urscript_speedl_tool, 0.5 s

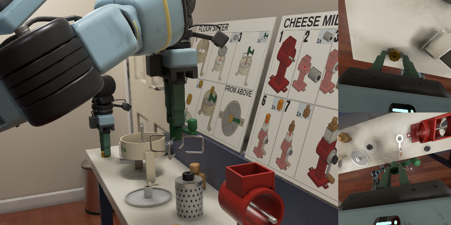R 4 148 731, 0 100 1, 32 1 -95, 20. L -226 365 1334, -1 100 1, 33 1 -94, 48. Base. Camera 388, -1 19 98, 100 5 0

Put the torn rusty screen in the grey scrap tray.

speedl(in_tool([0.000, 0.000, 0.000, 0.00, 0.00, 0.00]), a=5) # right
rq_move(255) # right
speedl(in_tool([0.010, 0.042, -0.200, 0.00, 0.00, 0.00]), a=5) # left
rq_move(158) # left
set_base([0.000, 0.000, 0.000])
